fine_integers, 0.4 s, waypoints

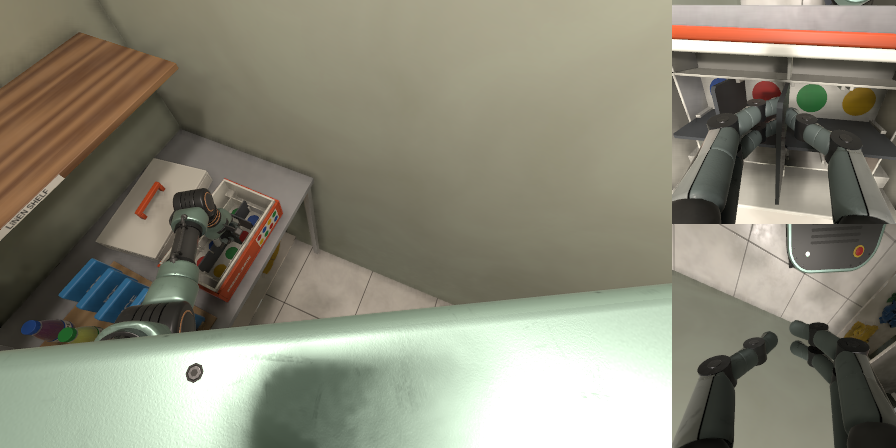R 183 -237 853, 15 0 -99, -1 100 0, 12, tips 0 -15 146, 12 14 147, -12 14 147. L 506 283 863, 8 -5 -100, -85 51 -9, 0, tips 0 8 145, 12 -7 146, -12 -7 145. Base. Camera 113 -5 1686, 44 -4 -90, -10 -100 0
18344,-23745,85342,-84,29929,35,1165,0,-1505,14559,1152,1370,14674,-1151,1370,14674,50554,28261,86273,-15259,26912,-1284,0,0,751,14455,1152,-691,14582,-1151,-679,14548,0,0,0

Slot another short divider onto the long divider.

18365,-23827,85422,-83,29930,41,1109,0,-1472,14578,1152,1412,14702,-1151,1412,14702,50355,28280,85673,-15226,26803,-1250,0,0,-2073,12648,1151,1886,13008,-1151,1785,13081,-1,-26,-11
